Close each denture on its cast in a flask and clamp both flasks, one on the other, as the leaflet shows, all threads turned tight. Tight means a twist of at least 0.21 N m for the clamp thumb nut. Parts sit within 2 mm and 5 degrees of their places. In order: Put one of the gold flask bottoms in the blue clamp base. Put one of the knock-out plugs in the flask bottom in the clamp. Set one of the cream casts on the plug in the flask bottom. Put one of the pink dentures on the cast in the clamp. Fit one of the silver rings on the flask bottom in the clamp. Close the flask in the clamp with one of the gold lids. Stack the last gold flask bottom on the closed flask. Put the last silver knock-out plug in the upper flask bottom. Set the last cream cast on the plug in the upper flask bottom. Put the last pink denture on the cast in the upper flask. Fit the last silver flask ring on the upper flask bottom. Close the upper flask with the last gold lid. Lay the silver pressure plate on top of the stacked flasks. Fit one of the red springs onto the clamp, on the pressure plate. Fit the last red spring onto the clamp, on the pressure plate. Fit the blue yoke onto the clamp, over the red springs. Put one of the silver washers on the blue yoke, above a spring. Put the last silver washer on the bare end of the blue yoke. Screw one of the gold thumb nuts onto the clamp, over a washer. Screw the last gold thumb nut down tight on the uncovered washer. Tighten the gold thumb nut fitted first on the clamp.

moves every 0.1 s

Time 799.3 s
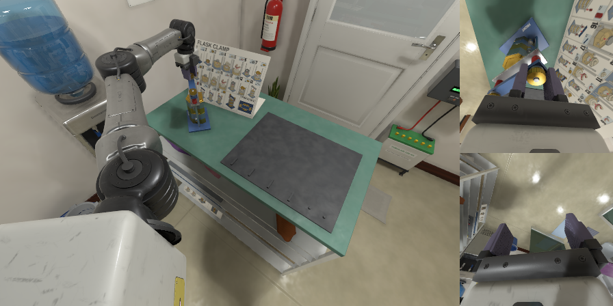C552 R586599161500600500512500401094e532565100 L453619452500600500566500575031e423573376 E583553

L500500500500560500500
L500500500500560500500e500502501
L500500500500559500500
L500500500500555500510
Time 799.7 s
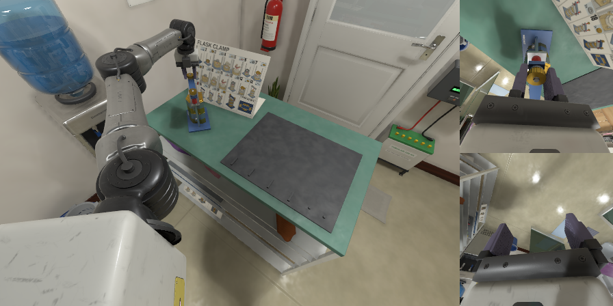C552 R586599161500600500512500401094e532565100 L453619452500600500600500496031e423573376 E583553

L500500500500535500508
L500500500500513500500
hold
hold
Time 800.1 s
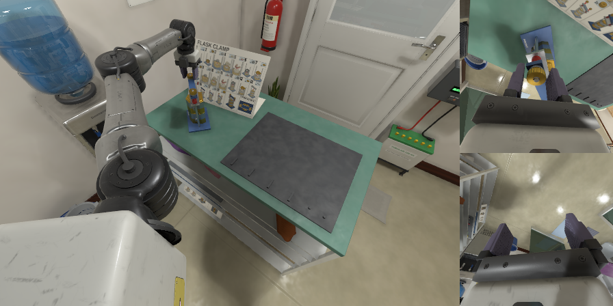C552 R586599161500600500512500401094e532565100 L453619452500600500597500475039e422572376 E583553

hold
hold
hold
L500500500500476500500e499503499
L500500500500451500500
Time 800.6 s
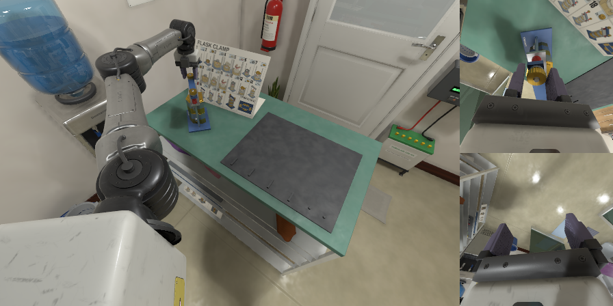C552 R586599161500600500512500401094e532565100 L453619452500600500600500500039e422573376 E583553

L500500500500442500500
L500500500500442500500e500500500
L500500500500442500500
L500500500500442500500e500502500
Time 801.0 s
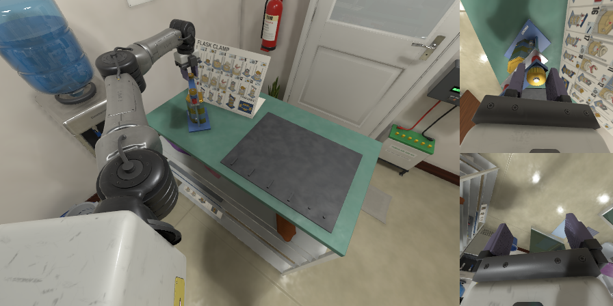C552 R586599161500600500512500401094e532565100 L453618452500600500565501576039e423572376 E583553

L500500500500442500500
L501500500500442500500
L500500500501442500500e499500501
L500500500501442500500
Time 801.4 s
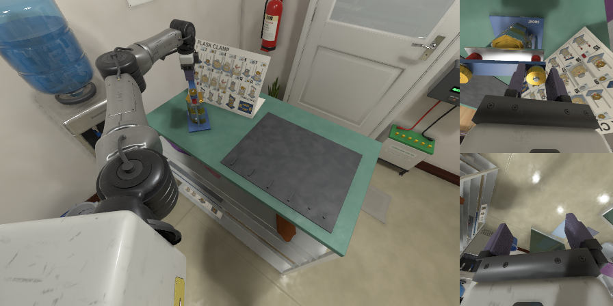C552 R586599161500600500512500401094e532565100 L453619452500600500494500600039e423572376 E583553

L500500500500442500500e500502500
L500500500500442500500
L500500500500441500500
L500500500500441500500e500499500
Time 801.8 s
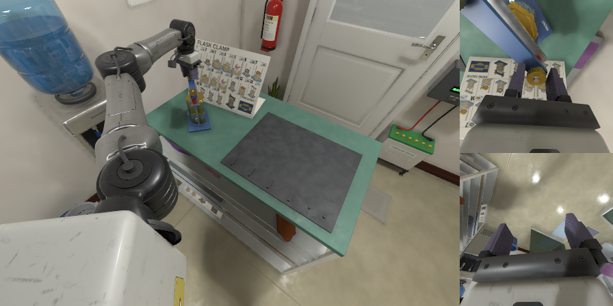C552 R586599161500600500512500401094e532565100 L453619452500600500413500550039e423572376 E583553

L500500500500442500500
L500500500500442500500e500503501
L500500500500442500500
L500500500500442500500
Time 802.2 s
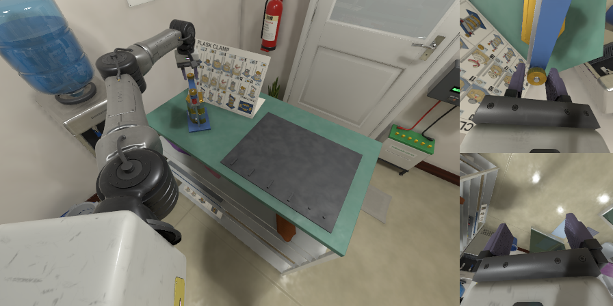C552 R586599161500600500512500401094e532565100 L453619452500600500403500476039e423573376 E583553

L500500500500442500500e500500501
L500500500500442500500
L500500500500442500500
L500500500500442500500e499500499
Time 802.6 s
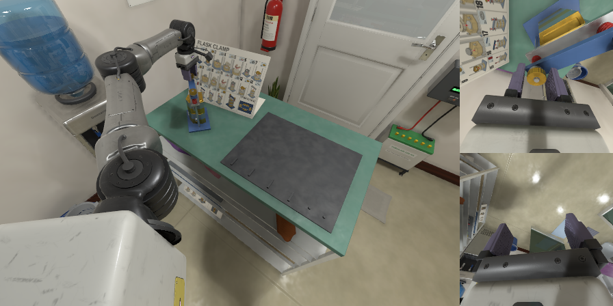C552 R586599161500600500512500401094e532565100 L453619452500600500466500406039e423572376 E583553

L500500500500442500500
L500500500500442500500e500500500
L500500500500442500500
L500500500500446500461e500502501
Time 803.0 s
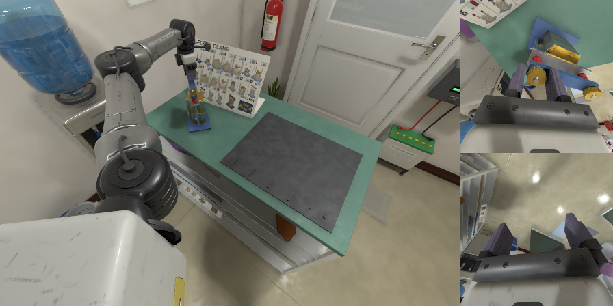C552 R586599161500600500512500401094e532565100 L453618452500600500549500413039e422572376 E583553

L500500500500466500500
L501500500500488500500
hold
hold
hold
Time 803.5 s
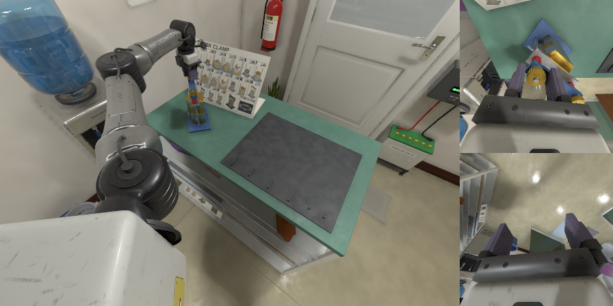C552 R586599161500600500512500401094e532565100 L453619452500600500565500424039e422573376 E583553

hold
hold
hold
hold
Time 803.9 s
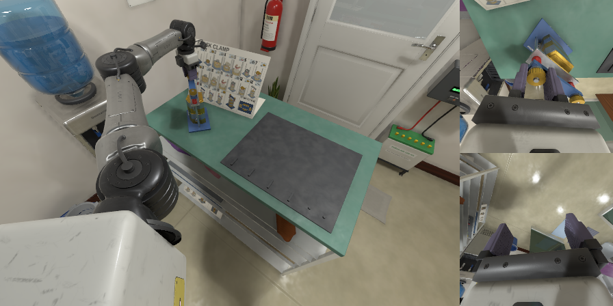C552 R586599161500600500512500401094e532565100 L453619452500600500565500424031e422573376 E583553

L500500500500504500500
L500500500500523500500
L500500500500544500500
L500500500500554500500e499501499
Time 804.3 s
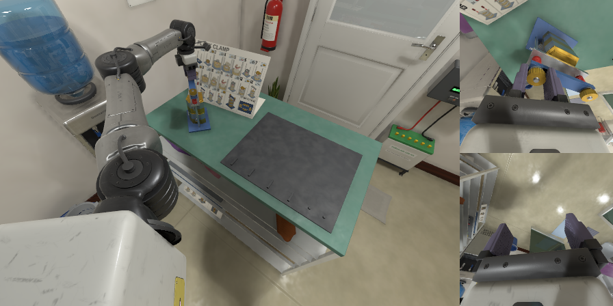C552 R586599161500600500512500401094e532565100 L453619452500600500536500407031e422572376 E583553

L500500500500556500500
L500500500500556500500
L500500500500556500500e500502501
L500500501500556500500
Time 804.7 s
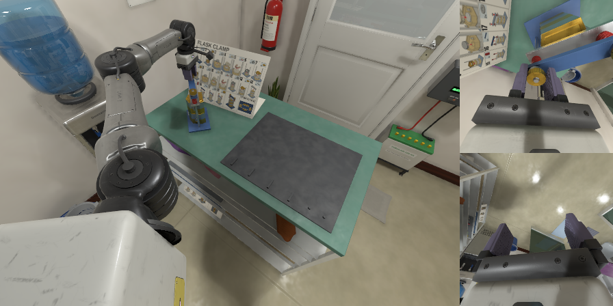C552 R586599161500600500512500401094e532565100 L453619452500600500455500411031e422573376 E583553

L500500501500556500500
L500500501500556500500e501502501
L500500501500556500500
L500500501500556500500
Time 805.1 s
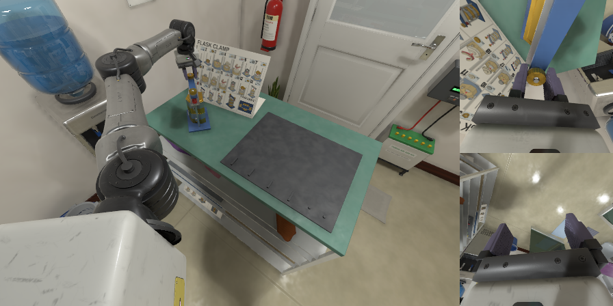C552 R586599161500600500512500401094e532565100 L453619451500600500407500464031e422573376 E583553

L500500501500556500500
L500500501500556500500e500503500
L501500501501557500500
L501500501501557500500
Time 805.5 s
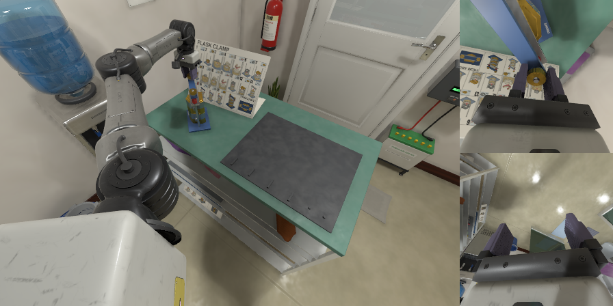C552 R586599161500600500512500401094e532565100 L453619451500600500411500545031e422573376 E583553

L501500501500556500500
L501500501500556500500e501502501
L501500501500556500500
L501500501500557500500
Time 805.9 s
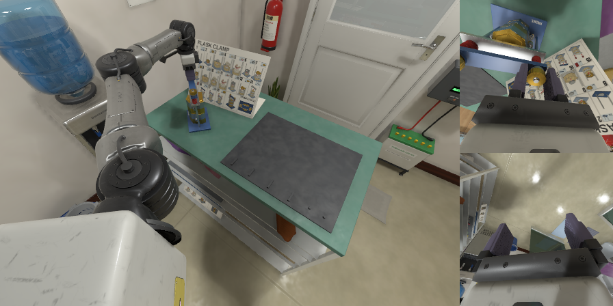C552 R586599161500600500512500401094e532565100 L453619452500600500473500596031e423573376 E583553

L501500501500557500500e501501501
L501500500500557500500
L502500500500557499500
L501500500500557499500e499502500
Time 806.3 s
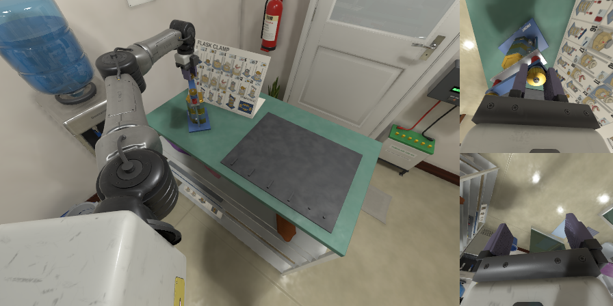C552 R586599161500600500512500401094e532565100 L453619452500600500563500578031e423572376 E583553

L501500500500553500500
L501500500500533500500
L501500500500513500500
hold
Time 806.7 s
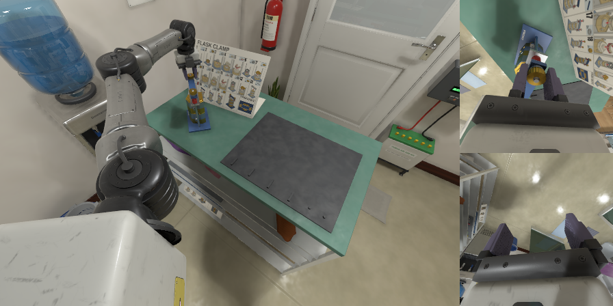C552 R586599161500600500512500401094e532565100 L453619452500600500593500538031e423573376 E583553

hold
L501500500500521500500
L501500500500539500500
L500500501500530500500
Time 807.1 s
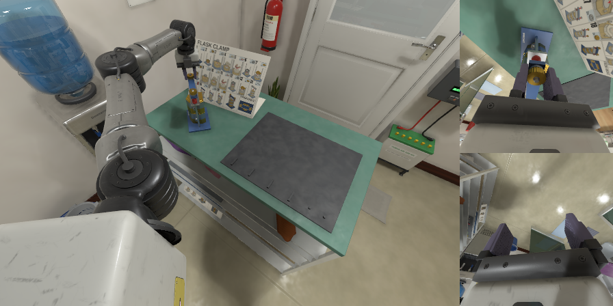C552 R586599161500600500512500401094e532565100 L453619452500600500599500510030e422572376 E583553

L500500500500512500500
L501500500
hold
L501500500500503500500e500504500
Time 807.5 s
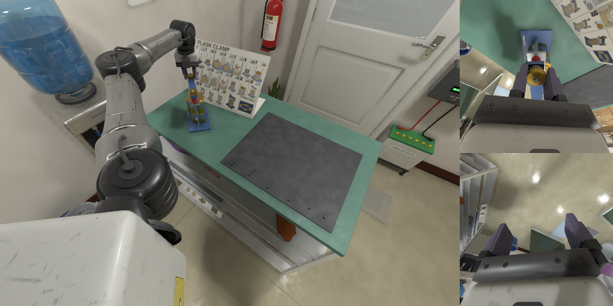C552 R586599161500600500512500401094e532565100 L453619452500600500600500501030e423572376 E583553

L501500500500513500500
L500500500500523500500
L500500500500518500500
hold
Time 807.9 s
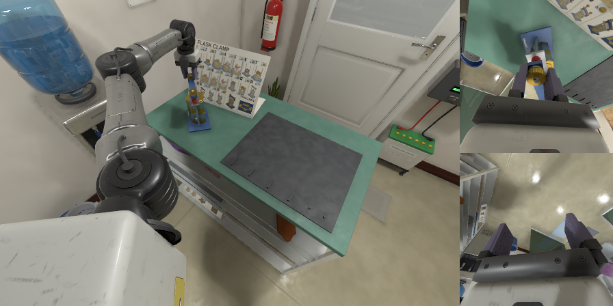C552 R586599161500600500512500401094e532565100 L453619452500600500598500479032e422572376 E583553

hold
L501500500500501500513
hold
hold
hold
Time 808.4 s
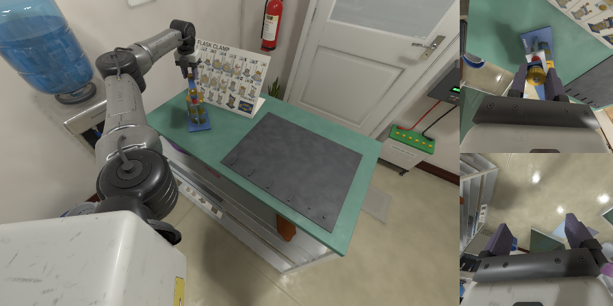C552 R586599161500600500512500401094e532565100 L453619452500600500598500478033e423572376 E583553

L500500500
hold
hold
hold
hold
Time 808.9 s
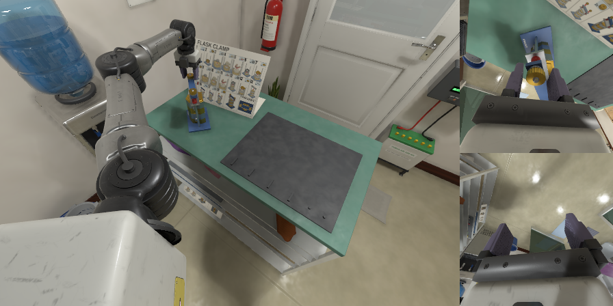C552 R586599161500600500512500401094e532565100 L453619452500600500597500478044e423572376 E583553

L500493500
L500486499500498500500
L500483498500490500500
L501484496500480500500
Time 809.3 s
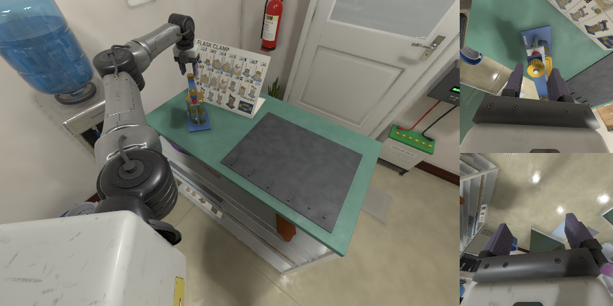C552 R586599161500600500512500401094e532565100 L453613451500600500599500488044e422571376 E583553

L502491493500467500500e493501496
L502497490500456500500e491502496
L502500488500449500500e489503495
L502500488500446500500
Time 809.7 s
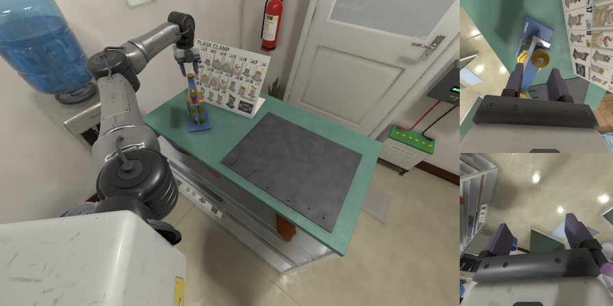C552 R586599161500600500512500401094e532565100 L454612447499600500585500552044e418572374 E583553

L503500488500445499500
L503501488500444499500e490502495
L503500487500444500500e490503494
L503500487499444500500e491500494
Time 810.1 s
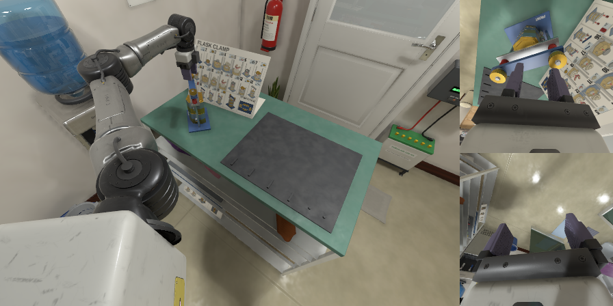C552 R586599161500600500512500401094e532565100 L455612441500600500519500598044e414572372 E583553

L503500488500444500500e491500494
L502500488500444500500e492501496
L502500488500444499500e491501494
L503500488500444500500e493501496
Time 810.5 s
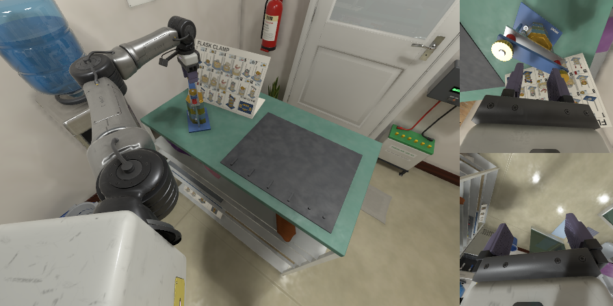C552 R586599161500600500512500401094e532565100 L456612436500600500439500580044e410571369 E583553

L503500488500444500500e492502494
L503499488500444500500e492500494
L502500487499444500500e492501494
L503500487500444500500e492500494
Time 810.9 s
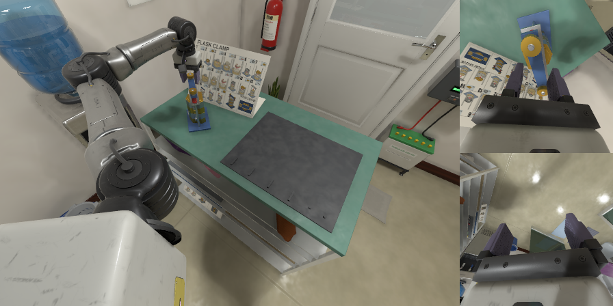C552 R586599161500600500512500401094e532565100 L458611430500600500400500508044e407572367 E583553

L503500488500444500500e494500496
L503500488500444500500e494501496
L502500488500445500500e494500495
L502501488500447500500e494501496
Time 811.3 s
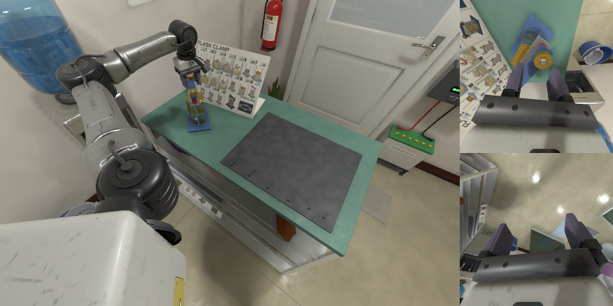C552 R586599161500600500512500401094e532565100 L459611425499600500426500432044e404572365 E583553

L502500489500452499500
L503501491500458499500
L502508494499470500500
L501513496499482500500
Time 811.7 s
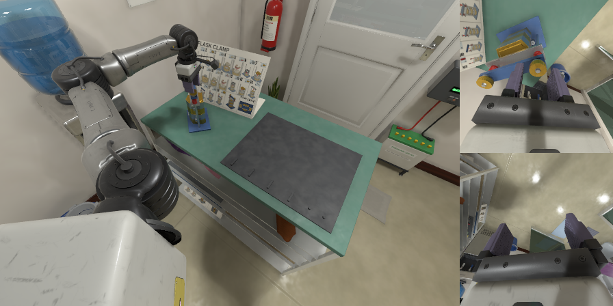C552 R586600161500600500512500401094e532565100 L460614422500600500472500404044e402572364 E583553

L500515498500492500500e498507500
L500514499500498500500
L500509500
hold
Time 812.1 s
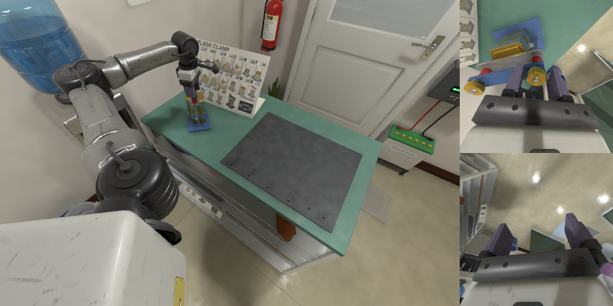C552 R586599161500600500512500401094e532565100 L459619421500600500476500403044e402574364 E583553

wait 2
L500500500500500500460
L500500500500500500460
L500500500500500500460
L500500500500500500461
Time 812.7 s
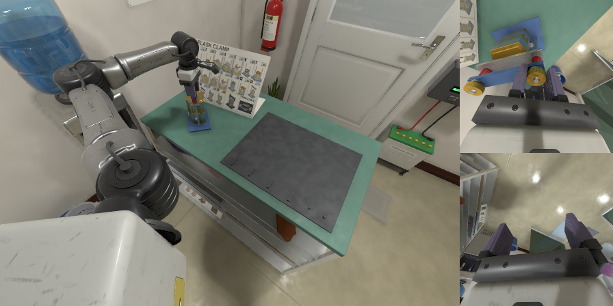C552 R586599161500600500512500401094e532565100 L459619421500600500476500403032e402574364 E583553

hold
hold
L500499501500513500500
L500500501500536500500e499499500
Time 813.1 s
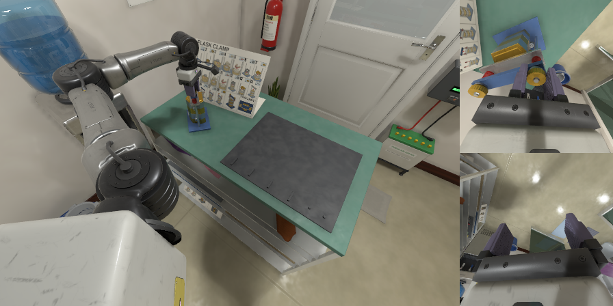C552 R586599161500600500512500401094e532565100 L459619421500600500469500405031e402574364 E583553

L500500501500552500500e500500500
L501500501500558500500
L501500501500559500500e499500500
L501500501500559500500e500502500
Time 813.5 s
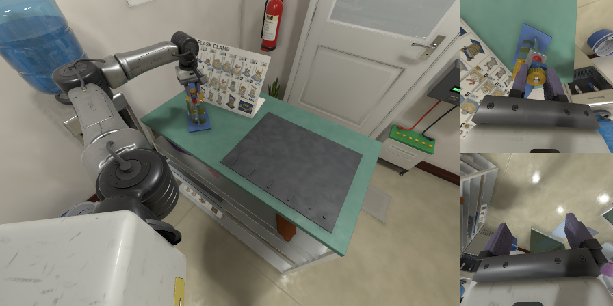C552 R586599161500600500512500401094e532565100 L459619421500600500405500467031e402573364 E583553

L501500501500559500500
L501500501500560500500e500501501
L501500501500560500500
L501500501500559500500e500502501
